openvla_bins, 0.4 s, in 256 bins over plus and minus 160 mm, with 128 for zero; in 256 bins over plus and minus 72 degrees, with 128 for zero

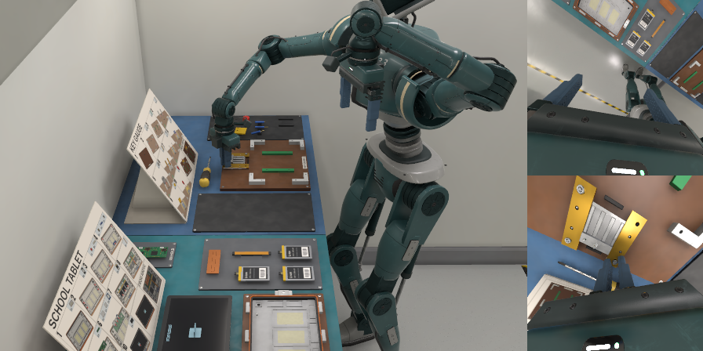R -130 -44 2100, 0 84 54, 65 41 -64, 12. L 204 -135 1322, 0 85 53, -34 -50 80, 110. Base. Camera 1109, 0 -85 -53

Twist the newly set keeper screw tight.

128 128 128 128 128 128 1 128 128 128 128 128 128 255 128 128 128
